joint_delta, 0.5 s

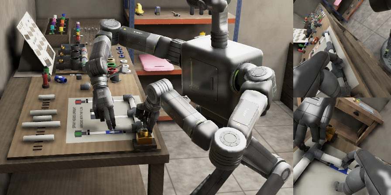R joints 115 58 -117 115 116 -41 -16, 414 -144 897, -17 11 -98, 46 89 1, 43, tips 15 18 125, 20 76 125, 6 76 125, -10 40 66, -21 39 60. L joints 75 28 -70 120 88 -70 -34, 328 -33 894, 17 -9 -98, 45 89 0, 52, tips 15 -13 124, 24 -80 126, 10 -80 125, -10 -40 66, -22 -39 59. Torso joints 227. Base. Camera 1094 1047 1571, -53 -76 -38, -82 57 2

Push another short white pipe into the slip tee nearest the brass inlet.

R497495497517494502504499t500500499i508498501m500500500r500500500l500500500 L502496500492485506508501t500500500i500500500m491499501r500499499l500500500 B500500500
